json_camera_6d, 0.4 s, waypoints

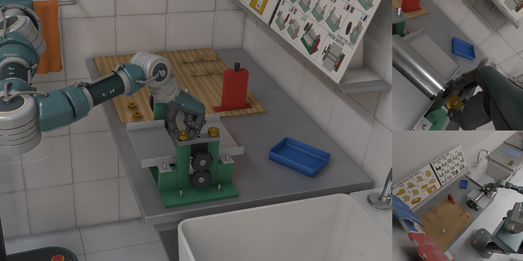R -31 5 1381, -7 86 51, 88 -19 44, 20, tips 14 28 124, 25 62 125, 5 63 125, -10 41 57, -22 42 51. Base. Camera 1739, 6 -86 -51
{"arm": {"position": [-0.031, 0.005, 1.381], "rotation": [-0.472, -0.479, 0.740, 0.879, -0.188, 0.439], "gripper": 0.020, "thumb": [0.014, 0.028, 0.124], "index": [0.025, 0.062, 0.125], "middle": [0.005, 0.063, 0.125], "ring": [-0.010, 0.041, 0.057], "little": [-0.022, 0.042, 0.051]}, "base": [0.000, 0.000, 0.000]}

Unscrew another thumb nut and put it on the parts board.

{"arm": {"position": [-0.031, 0.006, 1.381], "rotation": [-0.960, -0.194, 0.203, 0.273, -0.477, 0.836], "gripper": 0.005, "thumb": [0.015, 0.054, 0.115], "index": [0.022, 0.049, 0.120], "middle": [0.005, 0.048, 0.118], "ring": [-0.010, 0.042, 0.057], "little": [-0.021, 0.042, 0.051]}, "base": [0.000, 0.000, 0.000]}
